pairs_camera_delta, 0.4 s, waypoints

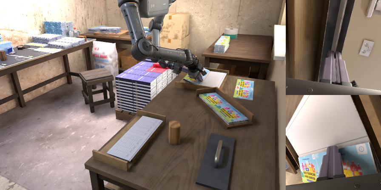R 385 -103 1519, 49 51 71, -56 80 -19, 0. L 347 -172 1657, 87 37 -32, 17 -84 -51, 1. Base. Camera 619, -3 -90 -43

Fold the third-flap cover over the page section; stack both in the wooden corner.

R: position x=-2 y=-15 z=-6 rotation rx=-0.7 ry=-0.6 rz=+0.1 | L: position x=+0 y=-1 z=-1 rotation rx=-0.2 ry=+0.1 rz=+0.0 grip=-1 | base forward=+0 left=+0 turn_left=+0.0
